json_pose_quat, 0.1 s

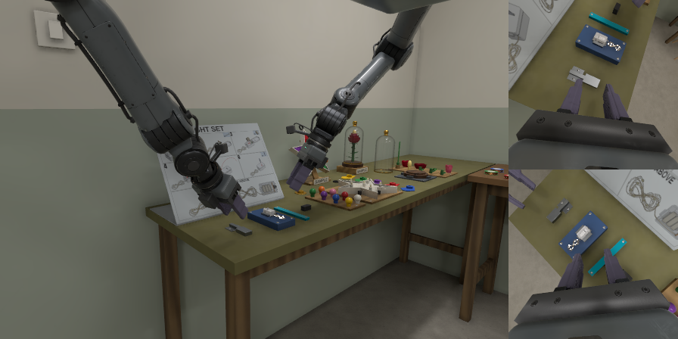R 321 -77 104, 29 41 -87, 82 -57 0, 40. L 310 143 74, 18 -65 -74, -96 -27 0, 40. Base. Camera -300 580 321, 76 -62 -19, -63 -77 0
{"right": {"position": [0.321, -0.077, 0.104], "rotation": [0.119, -0.857, -0.447, -0.229], "gripper": 0.040}, "left": {"position": [0.310, 0.143, 0.074], "rotation": [0.219, 0.744, -0.563, 0.286], "gripper": 0.040}, "base": [0.000, 0.000, 0.000]}

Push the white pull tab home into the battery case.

{"right": {"position": [0.316, -0.092, 0.109], "rotation": [0.106, -0.881, -0.397, -0.236]}}
